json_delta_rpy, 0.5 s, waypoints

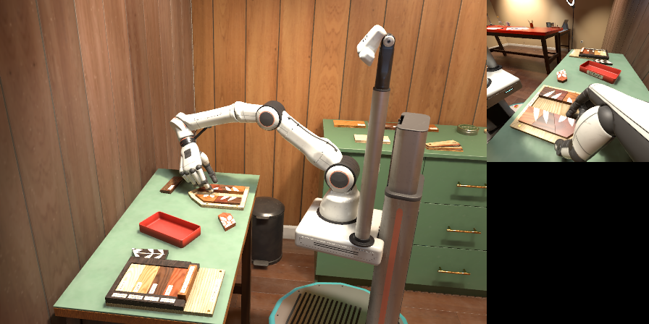R 582 83 33, -49 -21 -85, -27 96 -9, 36, tips 21 27 177, 21 107 178, 9 62 105, -14 57 94, -30 55 85. Base. Camera -209 1597 874, 36 -84 -40, -92 -40 1

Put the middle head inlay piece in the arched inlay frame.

{"arm": {"position": {"x": -0.5, "y": 4.9, "z": 10.1}, "rotation": {"roll": 0.0, "pitch": 0.0, "yaw": 0.1}, "grip": 0.29, "thumb": {"thumb_x": 0.0, "thumb_y": -4.0, "thumb_z": 0.0}, "index": {"index_x": 0.0, "index_y": 3.9, "index_z": 0.0}, "middle": {"middle_x": 0.2, "middle_y": 0.2, "middle_z": 0.0}, "ring": {"ring_x": 0.0, "ring_y": 0.1, "ring_z": -0.1}, "little": {"little_x": 0.5, "little_y": -0.1, "little_z": 0.1}}, "base": {"forward": 0.0, "left": 0.2, "turn_left": 0.0}}
